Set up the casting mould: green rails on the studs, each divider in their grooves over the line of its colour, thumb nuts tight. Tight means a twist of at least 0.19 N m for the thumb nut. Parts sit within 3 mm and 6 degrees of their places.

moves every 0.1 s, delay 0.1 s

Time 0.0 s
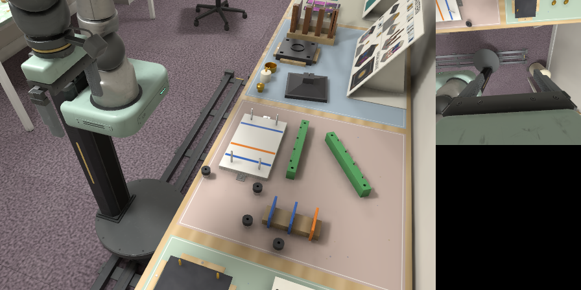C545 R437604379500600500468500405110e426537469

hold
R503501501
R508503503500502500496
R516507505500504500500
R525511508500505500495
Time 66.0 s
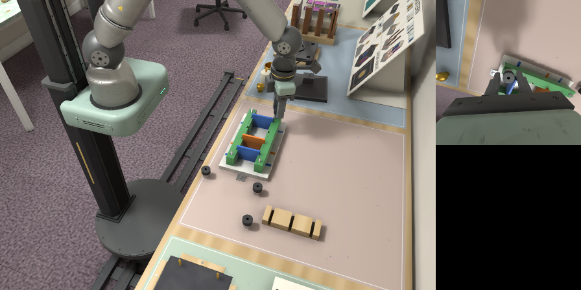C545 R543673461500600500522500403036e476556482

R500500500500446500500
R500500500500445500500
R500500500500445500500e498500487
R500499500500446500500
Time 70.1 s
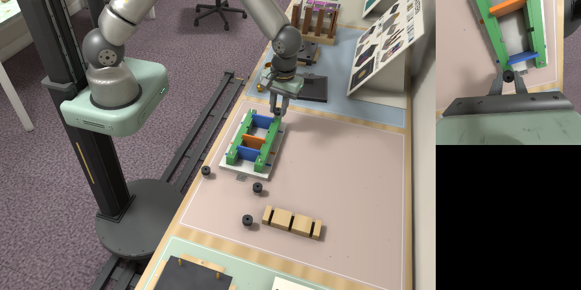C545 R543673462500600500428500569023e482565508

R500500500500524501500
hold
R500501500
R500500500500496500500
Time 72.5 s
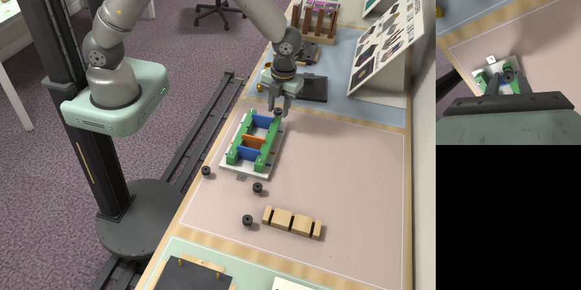C545 R543673462500600500587500451036e475556475

R500500500500446500500
R500500500500447500500
R500500500500452500500e498501488
R500500500500460500500
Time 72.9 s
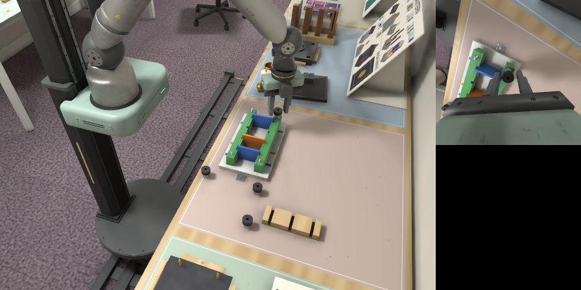C545 R543673462500600500595500531036e474556467

R500500501500476500500
hold
hold
R500500500500500500464
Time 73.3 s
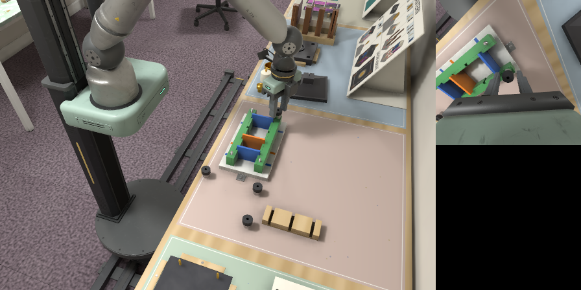C545 R543673462500600500576500565036e473556464

hold
hold
hold
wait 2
R501500500500524500500
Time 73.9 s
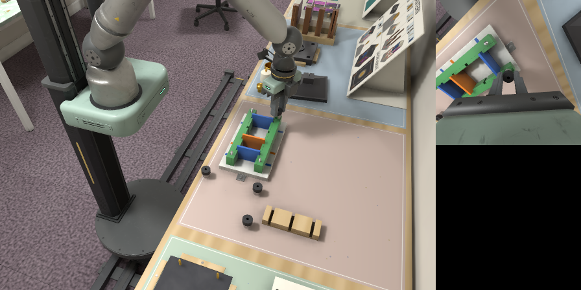C545 R543673462500600500576500565023e473556464

R501500500500547500500
R501500500500554500500
R501500500500555500500
R501500500500555500500
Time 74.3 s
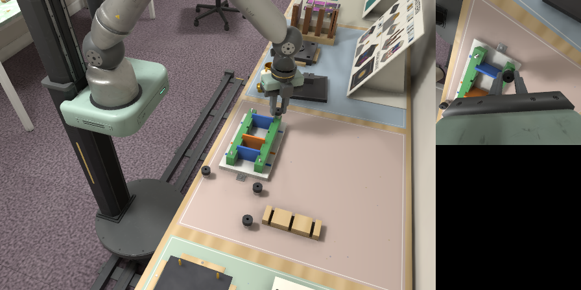C545 R543673462500600500600500505023e474556470

R500500500500555500500e503500519
R500500500500555500500
R500500500500555500500
R500500500500555500500
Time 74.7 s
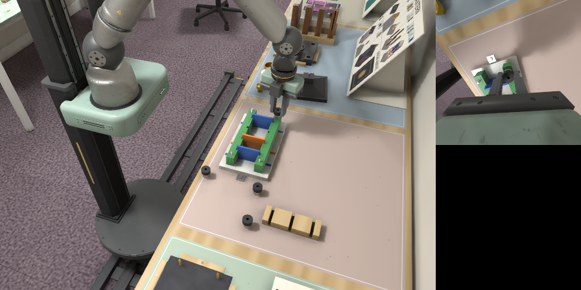C545 R543673462500600500577500437023e475556476

R500500500500554500500
R500500500500554500500
R500500500500555500500
R500500500500555500500e505504521
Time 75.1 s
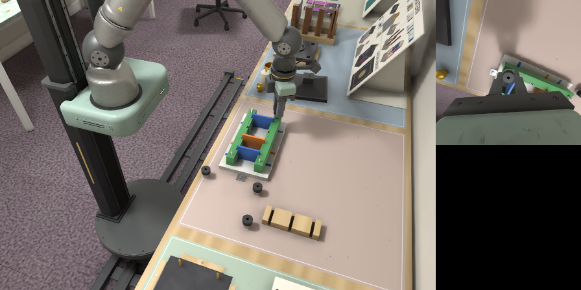C545 R543673461500600500495500400023e477557485

R500500501500555501500
R500500501500554501500
R500500501500554500500
R500500501500554500500
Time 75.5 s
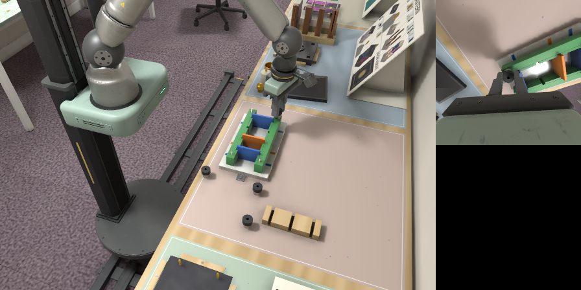C545 R543673461500600500429500429023e478558492

R500500501500555500500
R500500501500555500500
R500500501500554500500
R501500501500554500500e506511522
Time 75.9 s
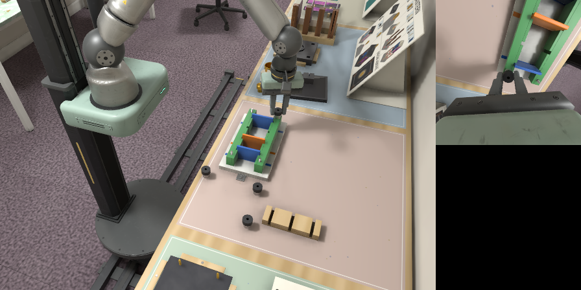C545 R543673461500600500401500516023e480562501

R501500501500554500500
R501500501500549500500
R501500501500540500513
R501500501500523500500
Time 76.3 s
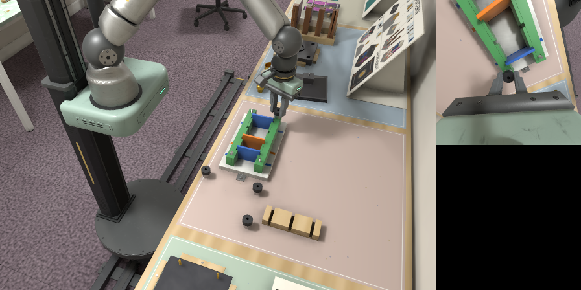C545 R543673461500600500434500575023e482565508

hold
R499501499500501500500
R499501500500496500500
R500500500500477500500
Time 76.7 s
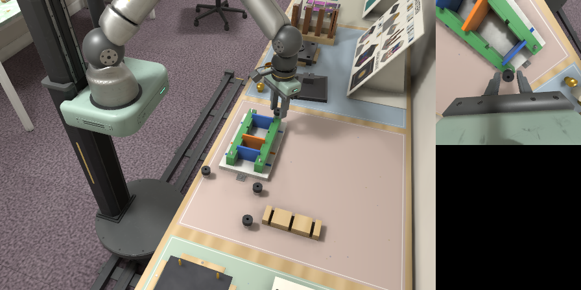C545 R543673462500600500451500587036e483567510

R500500499500456500500
R500500499500447500500
R500500500500446500500e496492484
R500499500500445500500
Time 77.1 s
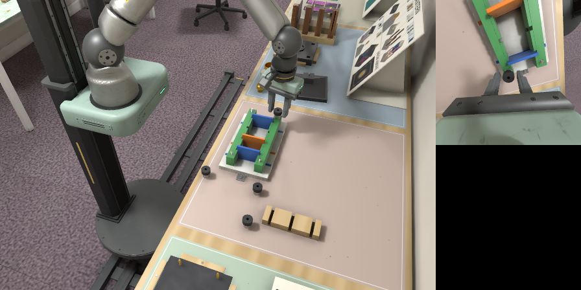C545 R543673462500600500408500539036e481562502

R500500500500445500500
R500499500500445500500
R500500500500446500500
R500500500500446500500
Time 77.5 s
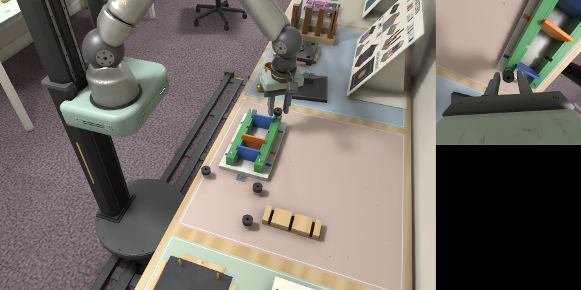C545 R543673462500600500405500467036e479560496

R500500500500445500500
R500499500500445500500
R500500500500446500500
R500500500500446500500
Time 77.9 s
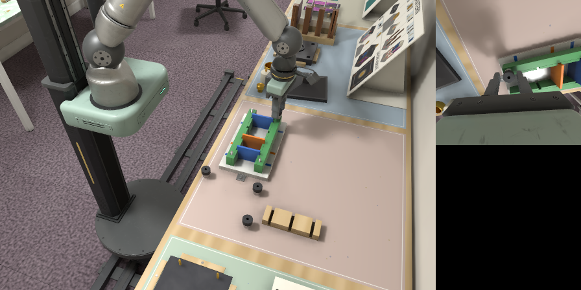C545 R543673462500600500461500408036e477557487

R500500500500446500500e497498487
R500500500500446500500
R500500500500445500500
R500500499500445500500
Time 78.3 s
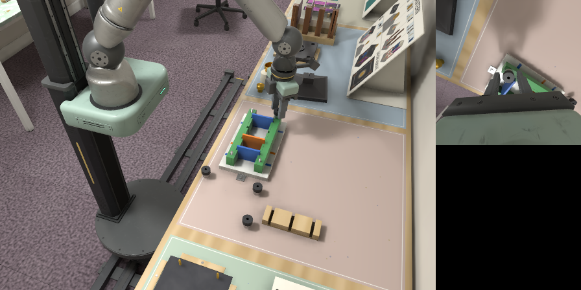C545 R543673462500600500542500409036e476556481

R500500500500446500500
R500500500500446500500
R500500500500445500500
R500500500500445500500
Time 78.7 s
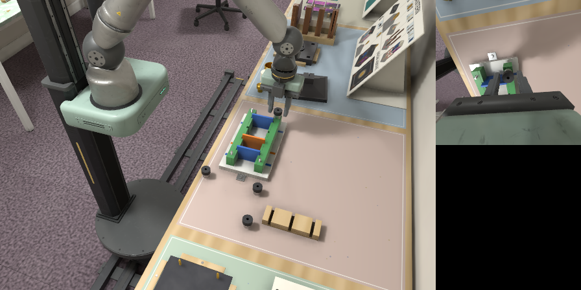C545 R543673461500600500598500480036e475556471

R500500500500447500500
R499500500500452500500e498501488
R500500500500460500500
R500500501500476500500
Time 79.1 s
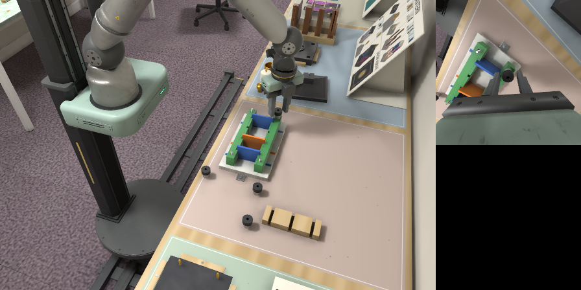C545 R543673462500600500584500554036e474556465

hold
hold
R500500500500500500464
hold
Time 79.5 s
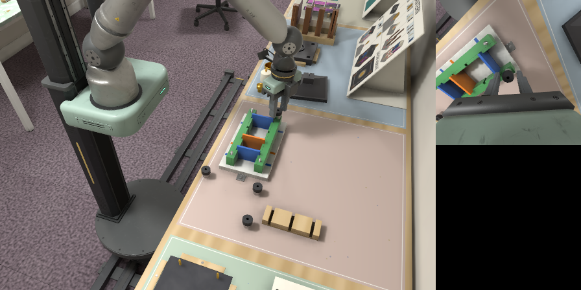C545 R543673462500600500576500565036e473556464

hold
hold
hold
hold
R500500500501524500500
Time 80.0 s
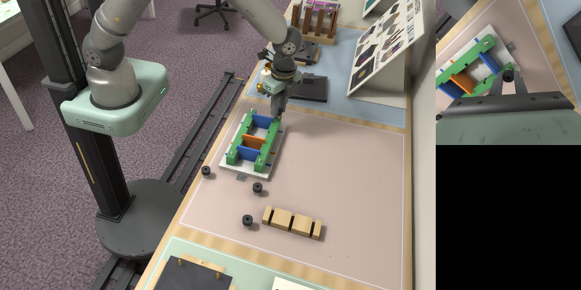C545 R543673461500600500576500565024e473556464

R500501500501547500500
R500501501500554500500
R500500501500554500500
R500500501500554500500
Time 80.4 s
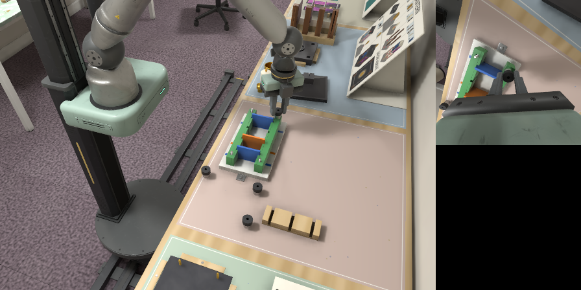C545 R543673461500600500599500515023e474556469

R500501500500555500500e504500520
R500501500500555500500
R500501500500554500500
R500501501500554500500
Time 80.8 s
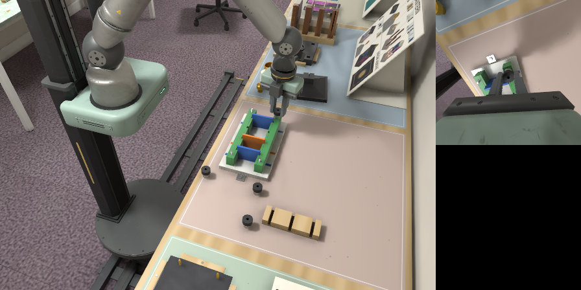C545 R543673461500600500570500429023e476556478

R500500501500555500500
R500500500500555500500
R500501500500555500500
R500501500500555501500
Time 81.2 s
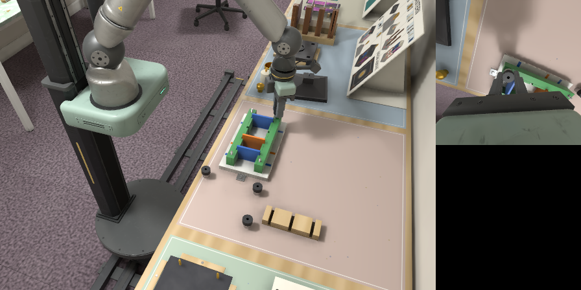C545 R543673461500600500494500400023e477557485

R500501501500554501500e505505520
R501501501500554500500
R501500501500555500500
R500501500500555500500
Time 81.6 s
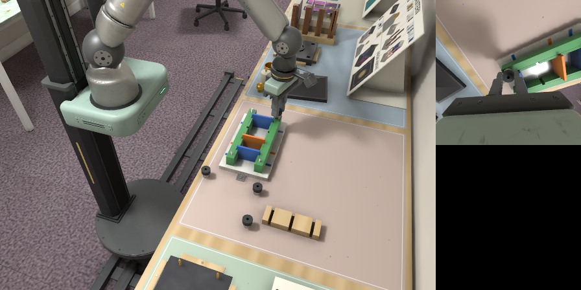C545 R543673461500600500422500437023e479559493

R500501500500554500500
R500501500500554500500e505509521
R501501501500554500500
R501500501500550500500
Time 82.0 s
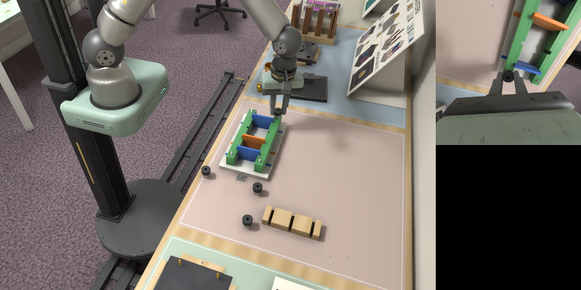C545 R543673461500600500401500515023e481562502

R501500500500544500500
R501500500500538500500
R501501500500533500500
R500501500500529500500
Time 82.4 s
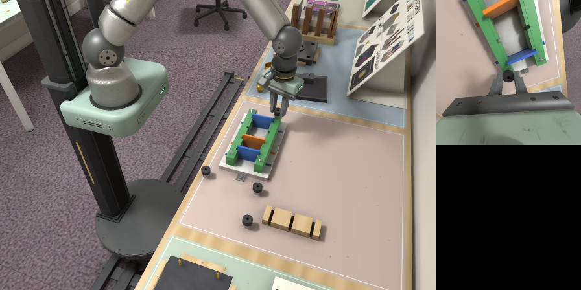C545 R543673462500600500425500566024e482565506

R500500500500523500500
R500500500500513500500
hold
hold
